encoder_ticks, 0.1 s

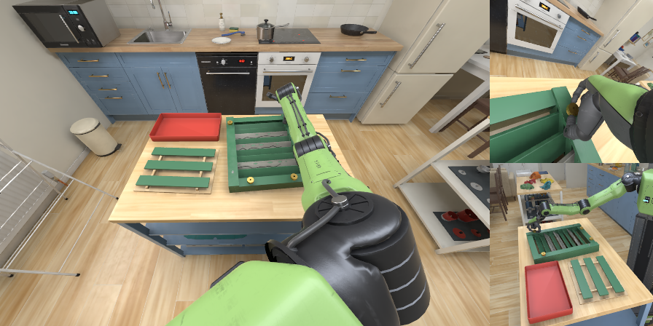R joints 43 42 52 -79 53, 552 -625 52, 0 0 -100, 20 -98 0, 14, tips 15 27 106, 21 69 108, 6 44 71, -10 41 64. Torso joints 686. Base. Head -35 52. Camera 112 -43 585, 51 -35 -79, -57 -82 0
2540,2520,2641,1144,2654,14,15,27,106,21,69,108,6,44,71,-10,41,64,686,0,0,2048,1651,2639

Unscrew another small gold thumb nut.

2540,2520,2641,1144,2654,12,20,30,105,18,65,107,6,44,70,-10,41,65,686,0,0,2048,1652,2639
